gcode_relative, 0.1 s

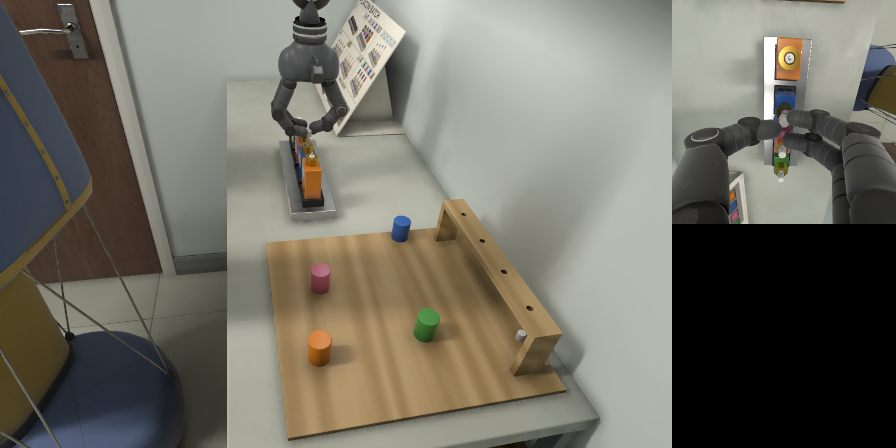R 628 207 132, -1 -1 -100, -96 -27 1, 3, tips 0 -15 158, 15 12 161, -15 9 159. Base. Camera 739 -586 531, -4 78 -62, 99 9 5

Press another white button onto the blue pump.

G91 G1 X-0.2 Y0.7 Z-0.8 A0.0 B0.0 C0.0 S0.1
